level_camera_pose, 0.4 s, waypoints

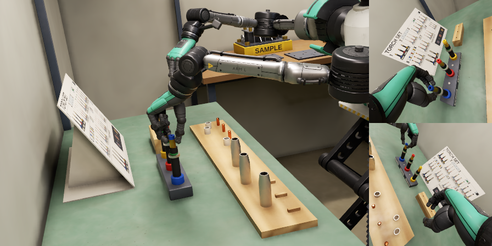R -39 337 1415, 0 100 0, -73 0 -68, 29, tips 15 25 124, 23 69 126, 6 69 125, -10 40 66, -21 39 59. L -77 381 1018, 0 100 -2, 81 -1 -58, 16, tips 15 -32 124, 24 -62 125, 6 -63 126, -10 -41 58, -22 -41 51. Base. Camera 519, -4 32 95, 99 12 0
R490584604500600500427500432029t500500500i500500500m500500500r500500500l500500500 L481595504500600498581499442016t500500500i500500500m500500500r500500500l500500500 B500500500

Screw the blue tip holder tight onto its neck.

L481595505501600499598499519017t500501500i500499501m501500500r500501506l501502507
